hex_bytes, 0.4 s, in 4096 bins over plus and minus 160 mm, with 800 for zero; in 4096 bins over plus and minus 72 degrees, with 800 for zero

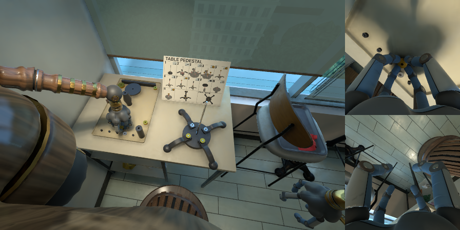R 558 768 31, 0 100 0, -95 0 31, 80, tips 0 -50 179, 50 0 179, 0 50 179, -50 0 179. L -322 816 444, -13 98 -12, 3 12 99, 22, tips 0 20 178, 22 0 179, 0 -21 179, -20 0 179. Base. Camera 1701, 0 84 55, 100 0 0

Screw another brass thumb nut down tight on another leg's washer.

80080080080080080097E80080080080080080080080080080080080077B87160C80C7F77B2F67800800800800800800800800800800800800800800800
